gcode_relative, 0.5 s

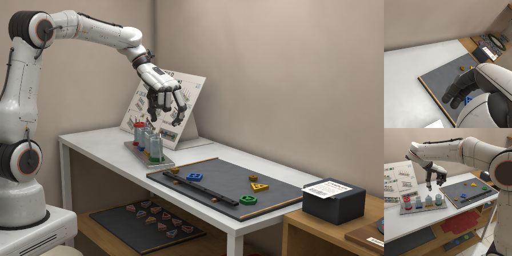R 587 -149 954, 1 2 -100, 1 -100 -2, 69, tips 21 21 177, 34 111 178, 9 112 178, -14 58 93, -30 56 85. Base. Camera -880 -1124 1350, 84 49 -24, 51 -86 0

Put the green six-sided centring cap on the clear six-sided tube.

G91 G1 X-54.4 Y-103.3 Z0.2 A-0.1 B0.2 C-12.8 S69.3
